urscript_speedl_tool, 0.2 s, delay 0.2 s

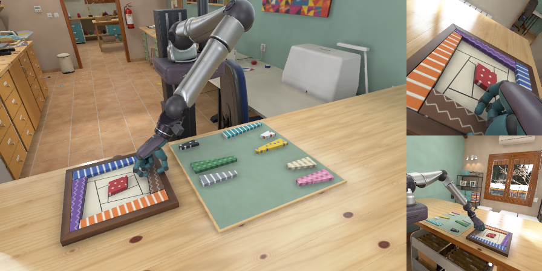R -180 517 617, 6 98 -18, -94 0 -34, 17, tips 17 24 107, 17 68 108, 6 45 63, -10 43 56, -22 42 51. Base. Camera 536, -2 51 86, 100 3 0

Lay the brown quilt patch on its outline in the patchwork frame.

speedl(in_tool([0.001, -0.032, -0.101, 0.11, -0.01, -0.35]), a=5)
rq_move(190)
set_thumb([-0.005, -0.007, -0.001])
set_index([-0.005, 0.020, 0.000])
set_middle([0.000, -0.005, 0.020])
set_ring([0.001, 0.002, 0.016])
set_little([0.003, -0.010, 0.011])
set_base([0.000, 0.000, 0.00])
